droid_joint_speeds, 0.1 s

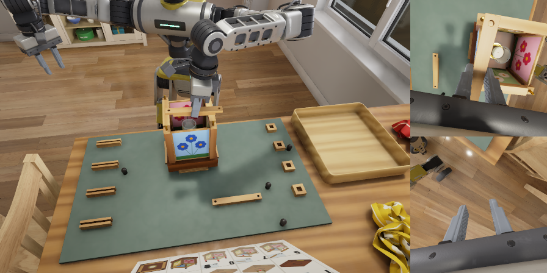R joints 120 71 -96 110 -72 107 -25, 368 -331 282, 0 1 -100, 91 -41 -1, 36. L joints 119 44 -104 94 -65 87 -26, 466 182 280, 5 -17 -99, -96 -27 0, 19. Torso joints 410. Base. Camera 942 319 732, -64 -15 -75, -22 98 0

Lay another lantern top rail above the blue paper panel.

[0.00, 0.01, 0.00, 0.01, 0.00, 0.00, 0.00, 0.67, -0.15, -0.02, -0.07, 0.08, -0.15, -0.22, 0.23, 1.00, 0.000, 0.000, 0.000, 0.00]
